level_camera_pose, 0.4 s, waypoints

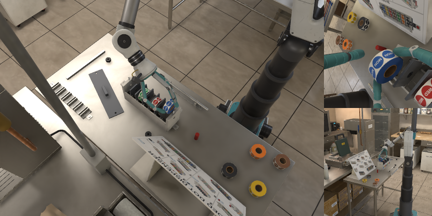R 45 837 474, 58 64 -50, -48 77 42, 58, tips 0 -33 200, 32 17 200, -32 17 200. Base. Camera 998, 1 88 48, 100 -1 0
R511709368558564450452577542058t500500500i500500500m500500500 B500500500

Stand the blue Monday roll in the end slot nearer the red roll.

R511717368558563449452577541043i468495492m530496494
